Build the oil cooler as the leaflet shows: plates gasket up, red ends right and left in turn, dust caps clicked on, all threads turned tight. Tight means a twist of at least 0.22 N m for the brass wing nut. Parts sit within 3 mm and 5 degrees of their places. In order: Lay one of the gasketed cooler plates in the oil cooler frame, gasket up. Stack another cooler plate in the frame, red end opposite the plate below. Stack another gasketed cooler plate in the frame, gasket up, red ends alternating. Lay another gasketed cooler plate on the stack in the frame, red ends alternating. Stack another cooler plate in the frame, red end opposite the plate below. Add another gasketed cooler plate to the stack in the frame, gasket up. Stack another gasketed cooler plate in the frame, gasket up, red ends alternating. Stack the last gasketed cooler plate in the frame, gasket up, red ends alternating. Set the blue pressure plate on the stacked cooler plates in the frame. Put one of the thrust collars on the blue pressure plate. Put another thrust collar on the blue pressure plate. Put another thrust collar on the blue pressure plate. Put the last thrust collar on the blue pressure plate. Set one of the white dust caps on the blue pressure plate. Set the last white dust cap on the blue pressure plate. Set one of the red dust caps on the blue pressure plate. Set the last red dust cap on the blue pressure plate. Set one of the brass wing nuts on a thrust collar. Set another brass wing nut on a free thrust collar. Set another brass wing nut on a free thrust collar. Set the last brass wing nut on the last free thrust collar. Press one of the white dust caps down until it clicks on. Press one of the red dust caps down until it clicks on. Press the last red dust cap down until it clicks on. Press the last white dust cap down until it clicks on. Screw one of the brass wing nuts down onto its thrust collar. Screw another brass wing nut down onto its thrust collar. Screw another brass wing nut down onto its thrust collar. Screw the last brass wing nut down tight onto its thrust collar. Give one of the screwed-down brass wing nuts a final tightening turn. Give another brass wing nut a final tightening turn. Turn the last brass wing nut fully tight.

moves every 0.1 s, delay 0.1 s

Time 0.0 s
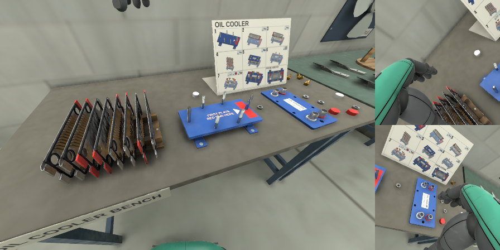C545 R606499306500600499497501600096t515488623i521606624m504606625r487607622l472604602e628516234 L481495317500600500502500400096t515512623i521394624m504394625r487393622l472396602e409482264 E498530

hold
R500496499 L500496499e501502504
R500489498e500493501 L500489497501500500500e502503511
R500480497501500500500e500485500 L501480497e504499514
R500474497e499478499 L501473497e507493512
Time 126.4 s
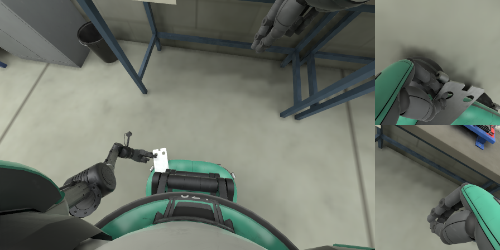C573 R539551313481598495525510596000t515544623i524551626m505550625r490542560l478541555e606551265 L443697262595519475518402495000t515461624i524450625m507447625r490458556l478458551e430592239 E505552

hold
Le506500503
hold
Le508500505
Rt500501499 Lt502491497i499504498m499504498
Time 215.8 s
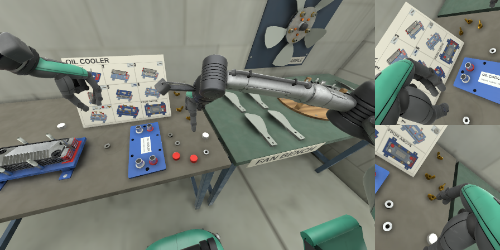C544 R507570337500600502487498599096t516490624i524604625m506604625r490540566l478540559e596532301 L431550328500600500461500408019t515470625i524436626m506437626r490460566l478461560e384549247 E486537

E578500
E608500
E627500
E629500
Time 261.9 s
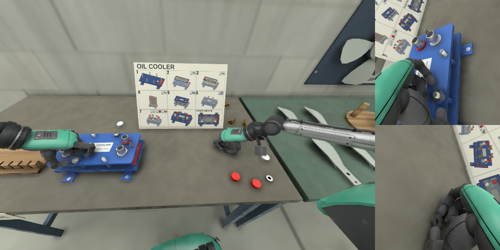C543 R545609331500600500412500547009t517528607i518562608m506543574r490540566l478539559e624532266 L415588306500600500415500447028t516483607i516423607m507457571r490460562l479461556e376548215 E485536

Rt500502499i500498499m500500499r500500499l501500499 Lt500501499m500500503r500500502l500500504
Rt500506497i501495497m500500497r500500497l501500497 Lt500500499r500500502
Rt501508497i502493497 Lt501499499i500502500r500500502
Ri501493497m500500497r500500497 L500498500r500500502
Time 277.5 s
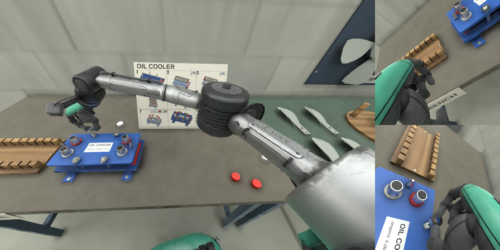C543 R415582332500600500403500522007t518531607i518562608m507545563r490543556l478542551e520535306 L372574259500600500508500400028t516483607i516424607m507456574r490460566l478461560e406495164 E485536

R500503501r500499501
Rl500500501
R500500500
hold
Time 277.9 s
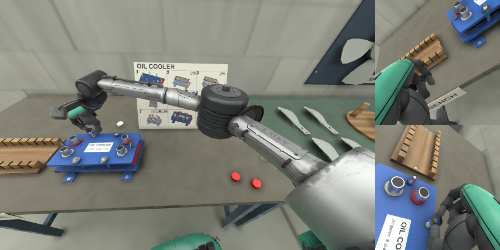C543 R415583332500600500403500522008t518530607i518562608m507545563r490542557l478542552e520535306 L372574259500600500508500400028t516483607i516424607m507456574r490460566l478461560e406495164 E485536

hold
R501502501
R501505503
R501506502
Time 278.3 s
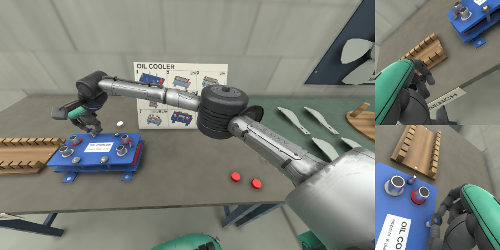C543 R415585333500600500403500523008t518530607i518562608m507545563r490542557l478542552e520536306 L372574259500600500508500400028t516483607i516424607m507456574r490460566l478461560e406495164 E485536

R500505501
R501505500
R501505500
hold
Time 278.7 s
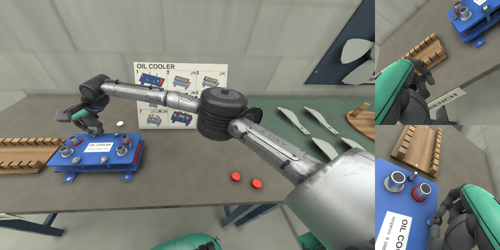C543 R415587333500600500403500522008t518530607i518562608m507545563r490542557l478542552e520537306 L372574259500600500508500400028t516483607i516424607m507456574r490460566l478461560e406495164 E485536

hold
hold
R499502499
R499505499
R500506500
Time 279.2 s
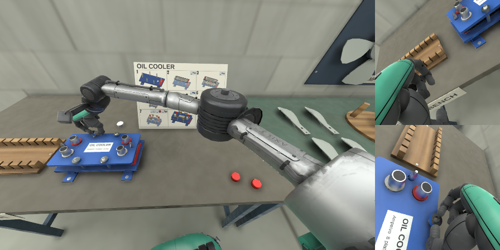C543 R415588333500600500403500522008t518530607i518562608m507545563r490542557l478542552e520538305 L372574259500600500508500400028t516483607i516424607m507456574r490460566l478461560e406495164 E485536

R500506500t499501499m500500501
Rt500501500i500499500m500500501
Rt500499500i500501500m500500499
Rt500498500m500500499
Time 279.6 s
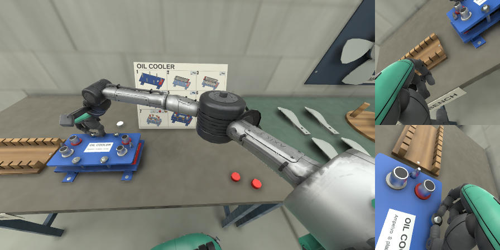C543 R415590333500600500403500523008t518530607i518562608m507545564r490542557l478542552e520539305 L372574259500600500508500400028t516483607i516424607m507456574r490460566l478461560e406495164 E485536

Rt500497500i500502500
Rt500497500i500503500
Rt500494501i499507500m500500502r500499501l500499501
Rt499491501i499510500m500499506r500500502l501498503
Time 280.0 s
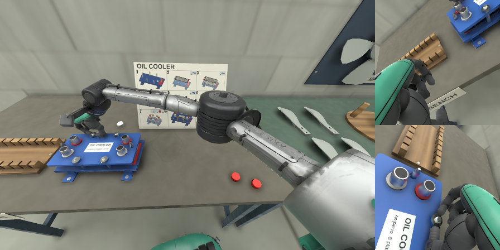C543 R415590333500600500403500522013t518526607i518566607m507545564r490542557l478542552e520539305 L372574259500600500508500400028t516483607i516424607m507456574r490460566l478461560e406495164 E485536

Rt498491501i498510500m500498507r500498506l500500503
Rt498493500i499506500m500499507l501499505
Rt499496499i500501500m500500505r500500504
Rt500501499i500498500m500501504r500500504l501498504
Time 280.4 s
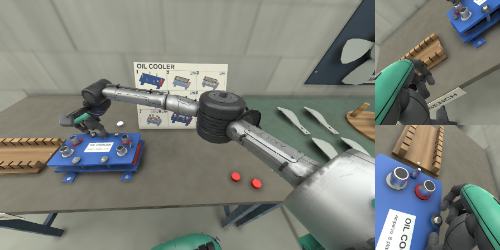C543 R415590333500600500403500522026t516518607i516575607m507543572r490540563l479540557e520539305 L372574259500600500508500400028t516483607i516424607m507456574r490460566l478461560e406495164 E485536

Rt501507499i501495499m500500501r500500501l500499501
R500498500t501510498i501492498m500500497r500500498l500500498
R500495500t501510498i501492498l501500497
R500487500m500500497r500500497l501501497
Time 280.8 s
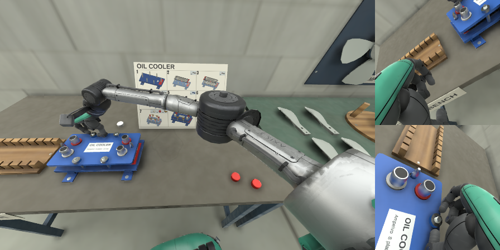C543 R415589333500600500403500523013t517527605i518567606m507543571r490541563l479539557e520538305 L372574259500600500508500400028t516483607i516424607m507456574r490460566l478461560e406495164 E485536

R504481500t500495502i499505502m500500503r500500502l500500502
R524476499r500500502e526487515
R546475498l500499504e550486523
R563483497t499497500i499503500r500500502l500500502e566491522
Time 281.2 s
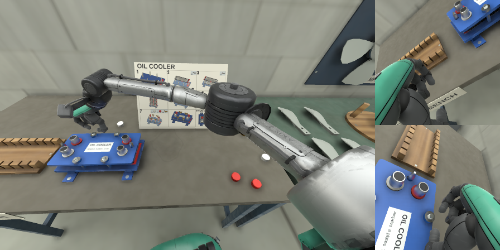C543 R425580333500600501403500523020t517523607i517571608m507543574r490541564l479539559e531534311 L372575259500600500508500400028t516483607i516424607m507456574r490460566l478461560e406495164 E485536

R569492497t500498500i500502500e571498515
R571498496e572501508
R571500496499499499500t500499500e570502501
R571500496e569502493
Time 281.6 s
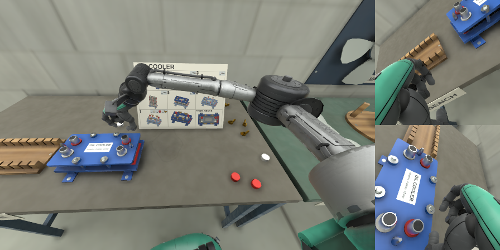C543 R453578331500600501403499522022t517521607i517573607m507543574r490540566l479539560e561533314 L372574259500600500508500400028t516483607i516424607m507456574r490460566l478461560e406495164 E485536

R572500496t500499500e568501486
R573500496e568501479
R572501496i500501500e565501473
R571500496e560499467
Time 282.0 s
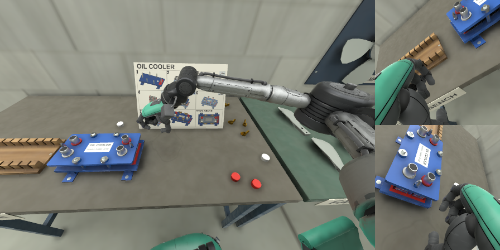C543 R483578329499600501402499522023t517520607i517573607m507543574r490540566l479539560e589534306 L372574259500600500508500400028t516483607i516424607m507456574r490460566l478461560e405495164 E485536

R571500496e558498460
R572500496t499499500e554497454
R572501496
R572502496i500501500
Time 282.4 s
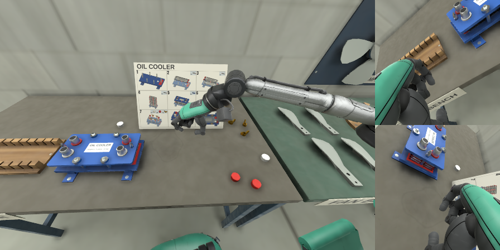C543 R513578327500600501402500522024t516519607i517574607m507543574r490540566l479539560e612533287 L372575259500600500508500400028t516483607i516424607m507456574r490460566l478461560e405495164 E485536

R571504496t500499500
R570508497
R570513497t500499500
R569517497
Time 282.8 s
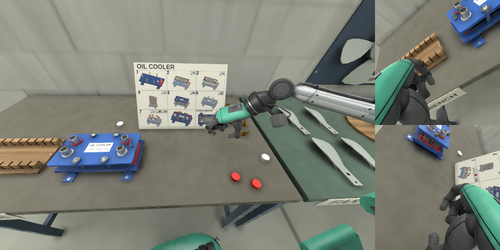C543 R542581326500600500402500522025t516519607i517575607m507543574r490540566l479539560e624529264 L372575259500600500508500400028t516483607i516424607m507456574r490460566l478461560e405495164 E485536

R568521496t500499500i500501500e511495456
R567522497e506496464
R565522497e504496469
R559521496
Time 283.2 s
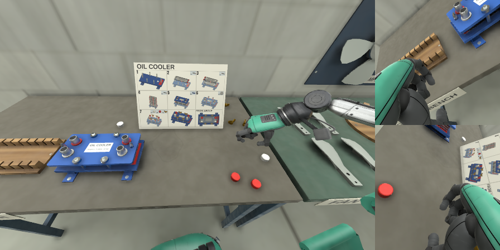C543 R570590324500600500402500522027t516518607i517576607m507543574r490540566l479539560e627527247 L372574259500600500508500400028t516483607i516424607m507456574r490460566l478461560e405495164 E485536

R550517497
R533517498
R518516500
R507510500
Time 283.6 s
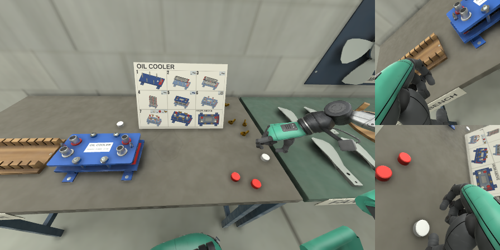C543 R585597323500600500402500522027t516518607i517576607m507543574r490540566l479539560e628526243 L372574259500600500508500400028t516483607i516424607m507456574r490460566l478461560e405495164 E485536

R502503500
R500500500
hold
R500501500
R499509499
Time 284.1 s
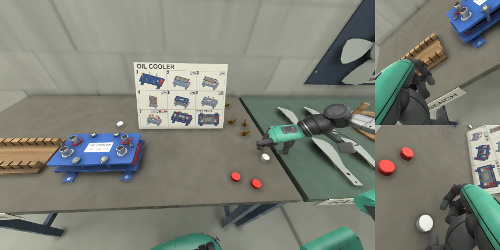C543 R586598323500600500402500522027t516518607i517576607m507543574r490540566l479539560e628526244 L372574259500600500508500400028t516483607i516424607m507456574r490460566l478461560e406495164 E485536

R498517498
R498520498
R498518499
R499515500
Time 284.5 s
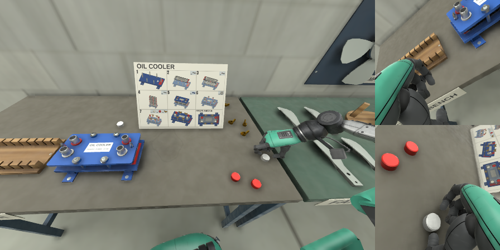C543 R585606322500600500402500522027t516518607i517576607m507543574r490540566l479539560e628527246 L372574259500600500508500400028t516483607i516424607m507456574r490460566l478461560e405495164 E485536

R500511500t500503500i500497500
R500506500t500505500i500495500
hold
Ri500495501
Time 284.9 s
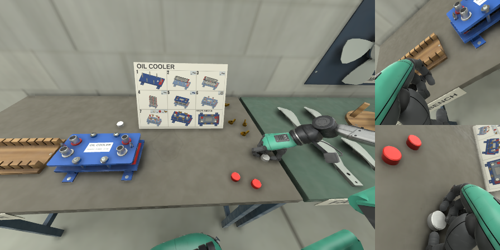C543 R585609322500600500402500522021t516522607i517572607m507543574r490540566l479539560e628527247 L372574259500600500508500400028t516483607i516424607m507456574r490460566l478461560e406495164 E485536

Ri500496501
Ri501495501
Rt500496500i501495500
Ri501495500
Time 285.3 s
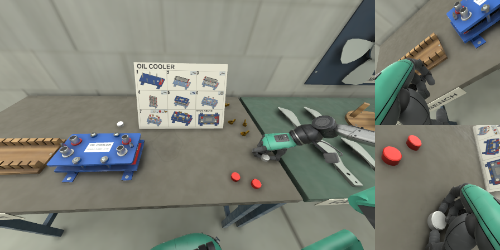C543 R585609322500600500402500522017t516522607i518567607m507543574r490540566l479539560e628527247 L372574259500600500508500400028t516483607i516424607m507456574r490460566l478461560e406495164 E485536

Ri500495500
Ri500496501
Ri500496501
Ri500496500
Rt500501500i500499500
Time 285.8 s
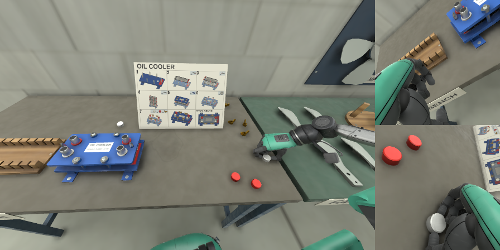C543 R585609322500600500402500522018t516519607i518561608m507543574r490540566l479539560e628527247 L372574259500600500508500400028t516483607i516424607m507456574r490460566l478461560e406495164 E485536

Rt500505499i500498499m500500499r500500499l500500499
Rt501508498i501495497m500500497r500500497l501500497
Rt501509498i502493497
Ri501492496m500500497r500500497
Rt499505498m500500497r500500497l501500497
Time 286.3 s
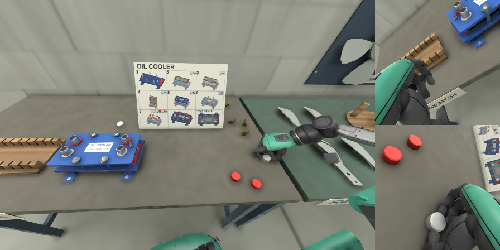C543 R585609322500600500402500522015t517523607i518563608m507543571r490540563l479539557e628527247 L372574259500600500508500400028t516483607i516424607m507456574r490460566l478461560e405495164 E485536

Rm500500497
Rm500500497r500500497
Rm500500497r499500497l500500498
hold
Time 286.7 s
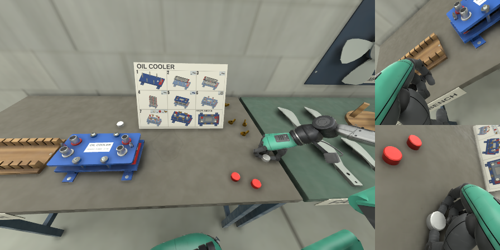C543 R585609322500600500402500522014t517524607i518563608m507544567r491540560l480539555e628527247 L372574259500600500508500400028t516483607i516424607m507456574r490460566l478461560e406495164 E485536

Rm500500497r500501498l500500498
R500497500
R495491500
R474479499t499502497i502492496m500501498r499501499l500501499
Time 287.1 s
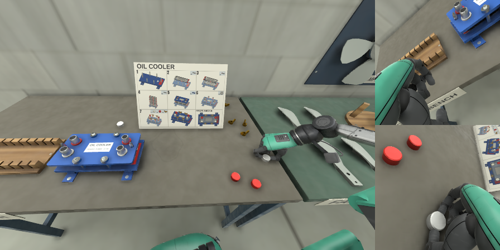C543 R585608322500600500402500522014t517524607i518563608m507544564r491541558l479539553e628527246 L372574259500600500508500400028t516483607i516424607m507456574r490460566l478461560e405495164 E485536

R451467497t498499498i501494497
R439462495i501495498m500501499r499501499
R437462495t499499499i501495498m500500501r500501500l500501500
R438462496
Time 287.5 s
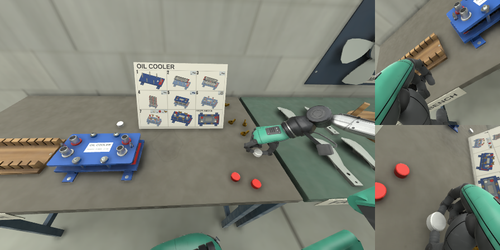C543 R565595321501600500402501522016t516522606i518562607m507545563r490542557l479540552e627526249 L372574259500600500508500400028t516483607i516424607m507456574r490460566l478461560e406495164 E485536

R438462496
R438464496t500502500
R437467496
R434475496
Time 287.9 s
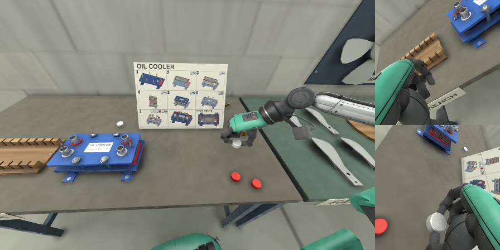C543 R539579320501600500402501522016t516522607i518561607m507544564r490542557l478541552e624529265 L372574259500600500508500400028t516483607i516424607m507456574r490460566l478461560e405495164 E485536

R431485496t500501499e473508559
R429493496t500502499
R428498496t500503498i500495498
R427500495m500501499r500501499l500501499
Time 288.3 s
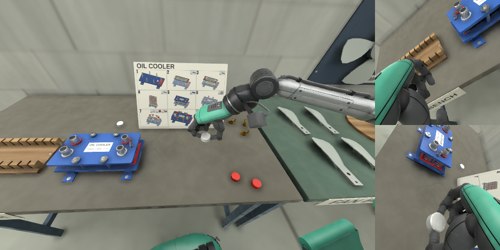C543 R513573318501600500402501522016t516522607i518562607m507544564r490542557l478541552e614531284 L372574259500600500508500400028t516483607i516424607m507456574r490460566l478461560e406495164 E485536

R427500495t500504498i501493497e441502550
R427500495t500505498e438499542
R428501496t500506498i501491496e435499534
R432501496i502491496e435499526
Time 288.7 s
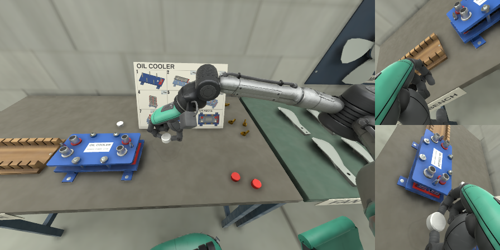C543 R479574316501600499402501522015t517523607i518562608m507545563r490543556l478542551e583533309 L372575259500600500508500400028t516483607i516424607m507456574r490460566l478461560e405495164 E485536

R438502497e440499518
R447501497
R458502498
R474507499
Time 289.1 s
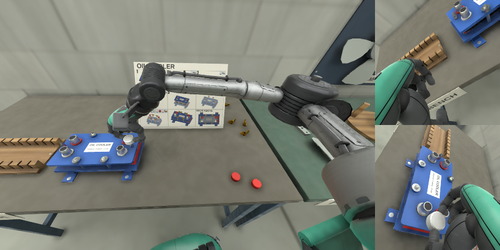C543 R454573314501600500402501522015t517524608i518563609m507545563r490543556l478542551e560532314 L372574259500600500508500400028t516483607i516424607m507456574r490460566l478461560e406495164 E485536

R487512501
R496514502t499502497i501492496
R500513502t499499498i500494497
R501511501i500495497
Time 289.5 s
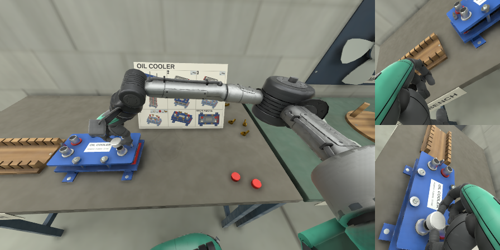C543 R448578314501600500402501522015t517524607i518563608m507545563r490543556l478542551e556535314 L372574259500600500508500400028t516483607i516424607m507456574r490460566l478461560e406495164 E485536

R500507500i501495498m500499501
R500504500r500500501l501499501
hold
hold
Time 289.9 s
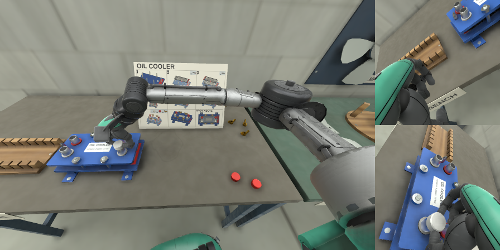C543 R448581314500600500402500522016t516522606i518562608m507544564r490543557l478542551e557536314 L372574259500600500508500400028t516483607i516424607m507456574r490460566l478461560e406495164 E485536

hold
R499501501
R498503502
R498505501
R499505500
